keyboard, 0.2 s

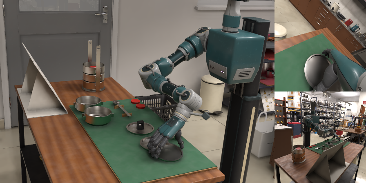R 162 710 1274, -3 100 -1, -77 -3 -63, 96, tips 15 -26 115, 22 119 116, 4 120 117, -12 120 113, -29 116 93. Base. Camera 737, 2 34 94, 100 -5 0

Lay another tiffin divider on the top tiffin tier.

> f1 i2 j1
